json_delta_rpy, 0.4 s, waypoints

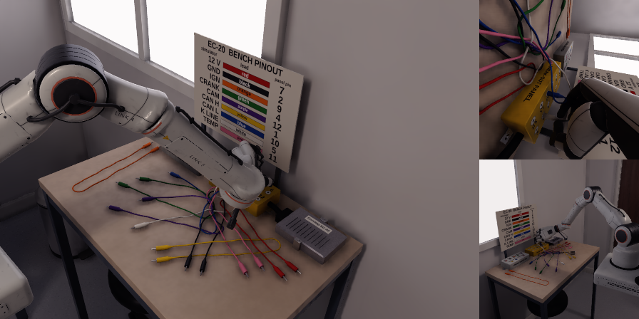R 830 -178 83, 86 -12 -50, 14 99 1, 0, tips 25 52 154, 26 81 155, 9 62 101, -14 57 88, -31 56 80. Base. Camera 54 -709 778, 64 52 -57, 66 -75 6

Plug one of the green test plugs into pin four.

{"arm": {"position": {"x": -0.5, "y": 0.3, "z": -0.7}, "rotation": {"roll": -0.1, "pitch": 0.2, "yaw": 0.0}, "grip": 0.03, "thumb": {"thumb_x": -0.9, "thumb_y": -4.3, "thumb_z": 1.1}, "index": {"index_x": -1.2, "index_y": 5.6, "index_z": 1.5}, "middle": {"middle_x": 0.1, "middle_y": 0.0, "middle_z": 4.6}, "ring": {"ring_x": -0.2, "ring_y": -0.2, "ring_z": 6.1}, "little": {"little_x": 1.1, "little_y": -0.1, "little_z": 3.0}}, "base": {"forward": 0.0, "left": 0.1, "turn_left": 0.0}}
